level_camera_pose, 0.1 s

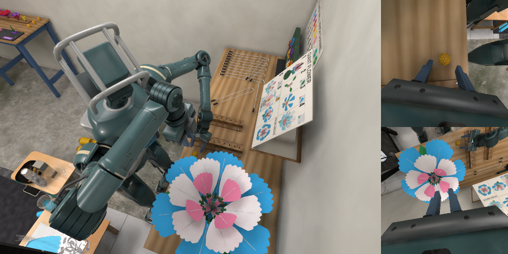R -27 557 360, 20 98 6, 38 -13 92, 20. L 2 1036 612, -23 91 -35, -83 0 56, 56. Base. Camera 1877, -3 81 59, 100 3 0
R493639340520598506538487592020 L501759403477591465417500556056 B500500500

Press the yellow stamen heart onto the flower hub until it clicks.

L501759403477591465417500555056
